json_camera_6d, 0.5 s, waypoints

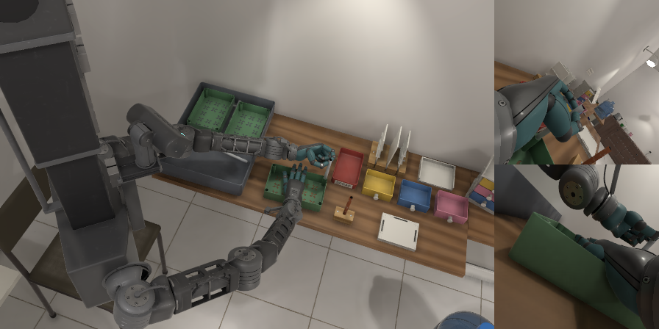R 174 103 1866, 8 13 99, 25 -96 11, 29, tips 56 104 74, 27 144 97, 4 153 102, -18 145 98. L 308 -1 1742, 68 63 -37, -73 55 -40, 0, tips 16 -37 105, 19 -57 108, 7 -45 63, -10 -43 56. Base. Camera 1500, 6 -61 -79
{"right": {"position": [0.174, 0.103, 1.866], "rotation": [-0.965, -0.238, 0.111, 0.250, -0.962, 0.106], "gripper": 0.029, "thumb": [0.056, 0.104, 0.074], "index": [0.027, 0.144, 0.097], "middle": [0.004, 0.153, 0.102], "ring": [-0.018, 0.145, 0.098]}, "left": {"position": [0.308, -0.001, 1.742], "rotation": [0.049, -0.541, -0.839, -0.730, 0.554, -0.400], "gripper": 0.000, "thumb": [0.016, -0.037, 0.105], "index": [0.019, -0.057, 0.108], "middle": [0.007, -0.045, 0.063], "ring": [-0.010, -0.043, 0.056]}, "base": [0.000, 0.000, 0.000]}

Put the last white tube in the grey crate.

{"right": {"position": [0.165, 0.122, 1.883], "rotation": [-0.965, -0.238, 0.109, 0.250, -0.961, 0.118], "gripper": 0.014, "thumb": [0.056, 0.104, 0.075], "index": [0.026, 0.127, 0.112], "middle": [0.004, 0.153, 0.101], "ring": [-0.017, 0.139, 0.103]}, "left": {"position": [0.310, -0.002, 1.743], "rotation": [0.090, -0.569, -0.817, -0.728, 0.522, -0.444], "gripper": 0.000, "thumb": [0.021, -0.051, 0.097], "index": [0.021, -0.042, 0.099], "middle": [0.007, -0.044, 0.064], "ring": [-0.011, -0.042, 0.057]}, "base": [0.000, 0.000, 0.000]}
